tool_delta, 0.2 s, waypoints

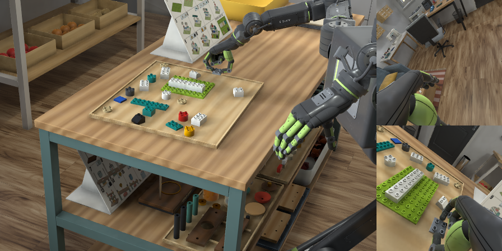R 146 873 1973, -4 99 -12, -94 0 33, 16, tips 17 25 107, 17 67 108, 6 45 63, -10 42 56, -22 42 51. L 270 618 1040, 0 100 0, 98 0 19, 96, tips 15 12 123, 21 -106 124, 4 -106 125, -13 -107 122, -28 -104 102. Base. Camera 912, 2 49 87, 100 -4 0

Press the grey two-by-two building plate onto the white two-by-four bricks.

R543509488500500500485t500503499i501494497m500500500r500500500l500500500 L500499500500500500500 B500500500
